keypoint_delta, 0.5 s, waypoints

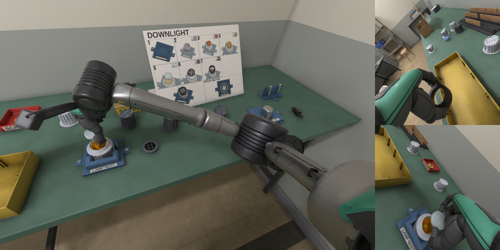R -236 343 310, -2 100 2, -75 -3 67, 23, tips 17 21 106, 17 73 107, 6 45 65, -10 42 57, -22 41 52. L -470 282 158, 0 100 0, 92 0 40, 50, tips 15 -13 124, 24 -78 126, 6 -79 125, -10 -43 56, -22 -42 51. Base. Camera 1285, 3 69 73, 100 -5 0

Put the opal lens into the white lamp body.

R502517498488499510511500489t500503499i501496499m500500500r500500500l500500500 L500500500486500494513500506t503466492i499516498m500517495r500501500l501501501 B500500500
